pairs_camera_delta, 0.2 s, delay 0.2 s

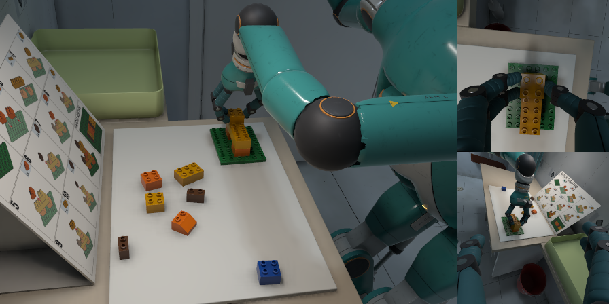R 97 -411 1080, -38 79 -49, -86 -49 -13, 126, tips 0 -75 146, 12 74 147, -12 74 147. L 17 -82 1007, -14 58 80, 97 -7 22, 26, tips 0 22 145, 12 -22 146, -12 -22 146. Base. Camera 586, 6 -81 -58

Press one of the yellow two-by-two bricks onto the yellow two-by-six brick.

R: position x=-1 y=+0 z=+0 | L: position x=+0 y=-1 z=-1 rotation rx=-0.3 ry=+0.1 rz=-0.3 grip=+10 thumb thumb_x=+0 thumb_y=+6 thumb_z=+0 index index_x=+0 index_y=-5 index_z=+0 middle middle_x=+0 middle_y=-5 middle_z=+0
